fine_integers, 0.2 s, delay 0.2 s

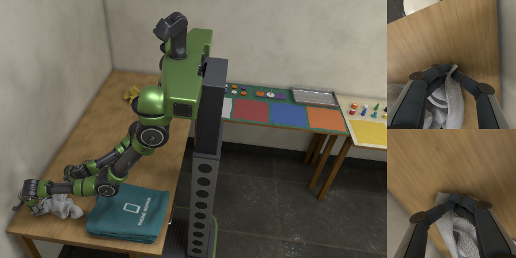R 595 80 776, 31 -18 -93, -81 47 -36, 0, tips 0 -2 140, 12 3 143, -12 7 145. L 686 280 782, 0 0 -100, 92 -39 0, 0, tips 0 6 143, 12 -8 145, -12 -8 144. Base. Camera -146 1057 2113, 7 -76 -65, -99 -14 5
59470,7992,77644,-14583,25269,-4735,0,0,-186,14040,1151,315,14323,-1151,735,14488,68587,28029,78163,26177,17323,3,0,0,614,14265,1152,-798,14530,-1152,-763,14437,0,0,0

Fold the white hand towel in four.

59364,8095,77956,-14580,25269,-4727,0,0,18,13955,1151,87,14251,-1152,109,14210,68571,27971,78141,26178,17321,3,0,0,-1100,13292,1152,779,13835,-1152,551,13852,10,4,0
